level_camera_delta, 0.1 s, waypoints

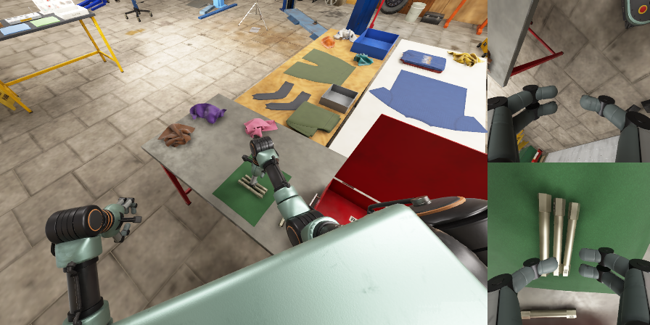R 66 735 426, 0 100 0, 50 0 87, 25, tips 0 -22 130, 12 21 131, -12 20 131. L -383 605 199, -13 93 35, -2 35 -94, 27, tips 0 23 130, 12 -22 131, -12 -22 131. Base. Head -20 54. Camera 1648, 0 81 58, 100 0 0

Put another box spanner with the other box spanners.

R509492491500474500501t500500500i500500500m500501500 L501500500500500500501t500499500i500500500m500500500 B500500500 E495499
